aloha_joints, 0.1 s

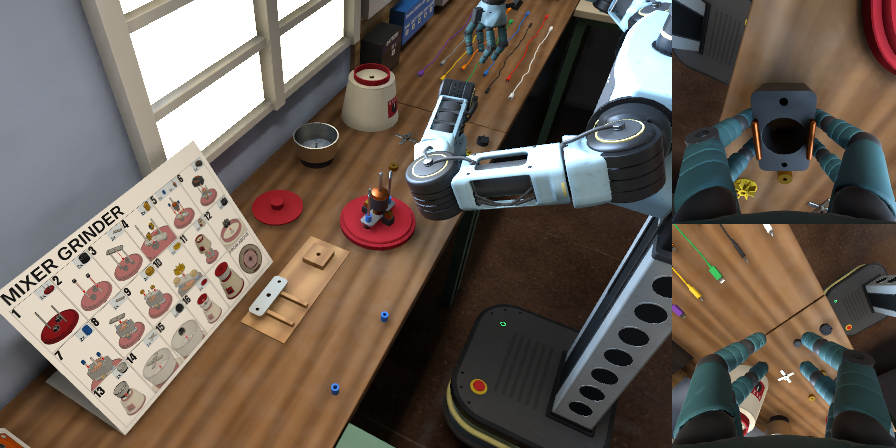R joints 68 75 -57 110 -91 103 68, 430 -355 201, 0 0 -100, -83 56 0, 36, tips 19 -26 131, 19 26 131, -19 26 131, -19 -26 131. L joints 64 14 -84 97 -115 92 106, 392 -24 34, 0 0 -100, 91 42 0, 51, tips 19 33 130, 19 -34 131, -19 -33 131, -19 34 131. Torso joints 667. Base. Camera 148 926 815, 35 -62 -70, -87 -49 0
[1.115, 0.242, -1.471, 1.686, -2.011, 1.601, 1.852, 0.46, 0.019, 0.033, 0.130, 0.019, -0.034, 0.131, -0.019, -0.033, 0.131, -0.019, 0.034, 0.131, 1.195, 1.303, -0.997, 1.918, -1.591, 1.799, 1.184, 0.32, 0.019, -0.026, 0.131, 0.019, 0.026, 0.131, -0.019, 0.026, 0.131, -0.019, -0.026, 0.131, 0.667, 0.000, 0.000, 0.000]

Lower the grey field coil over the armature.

[1.150, 0.256, -1.443, 1.726, -1.978, 1.646, 1.848, 0.32, 0.019, 0.002, 0.119, 0.019, 0.013, 0.109, -0.019, 0.013, 0.109, -0.019, -0.013, 0.109, 1.195, 1.305, -0.997, 1.921, -1.591, 1.798, 1.186, 0.32, 0.019, -0.026, 0.131, 0.019, 0.026, 0.131, -0.019, 0.026, 0.131, -0.019, -0.026, 0.131, 0.667, 0.000, 0.000, 0.000]
